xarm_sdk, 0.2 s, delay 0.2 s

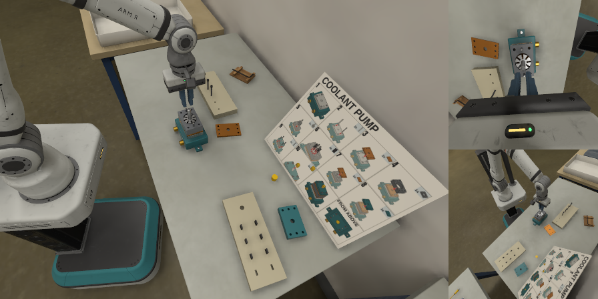R 480 189 155, 1 1 -100, -94 -34 -1, 11. Base. Camera 526 -362 693, 9 56 -83, 100 -8 5
arm.set_servo_cartesian([480.1, 188.8, 155.1, -179.4, 0.2, -70.2])
arm.set_gripper_position(84)
base.move(0.0, 0.0, 0.0)

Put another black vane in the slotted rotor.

arm.set_servo_cartesian([513.8, 119.1, 203.5, -179.3, 0.3, -71.3])
arm.set_gripper_position(107)
